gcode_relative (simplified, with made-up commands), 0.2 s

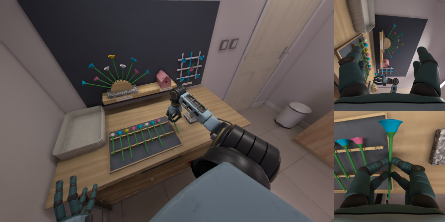R 430 -469 92, 10 3 -99, -49 -87 -7, 3, tips 19 -8 131, 19 12 131, -19 11 131, -19 -9 131. L 397 70 197, 89 -46 6, -2 8 100, 112, tips 19 66 131, 19 -66 131, -19 -66 131, -19 66 131. Base. Head -47 43. Camera 108 -61 652, 50 -53 -69, -73 -68 0

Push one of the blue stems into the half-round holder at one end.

T1 G91 G1 X-5.4 Y-39.7 Z19.2 A1.7 B-5.4 C-5.7 S0.0
